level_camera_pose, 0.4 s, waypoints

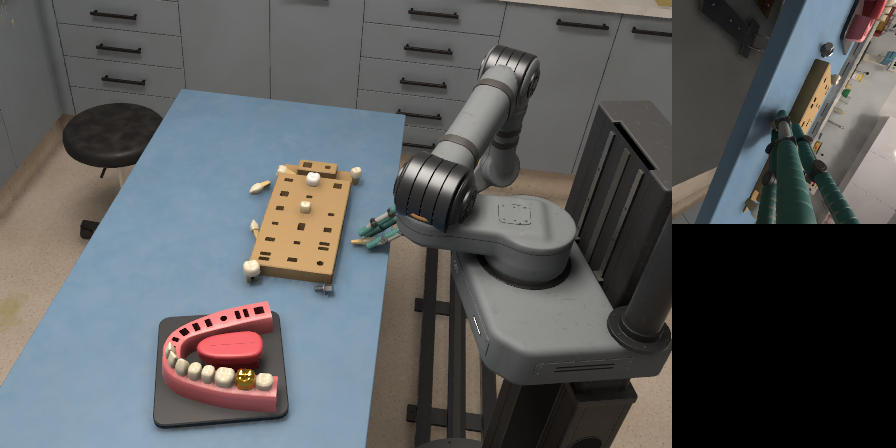R 121 993 1150, -81 58 -10, -18 -41 -90, 22. Base. Camera 1869, 3 64 77, 100 -5 0
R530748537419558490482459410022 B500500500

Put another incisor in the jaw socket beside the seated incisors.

R527741534424563484506482402017
